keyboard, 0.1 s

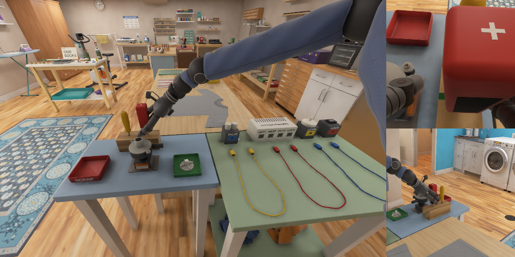R -224 377 575, -70 71 -7, -10 0 99, 69, tips 0 -46 177, 15 45 178, -15 47 178. Base. Camera 501, 0 56 83, 100 0 0

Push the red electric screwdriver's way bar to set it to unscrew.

> x3 thumb 0 2 0 index 0 -2 0
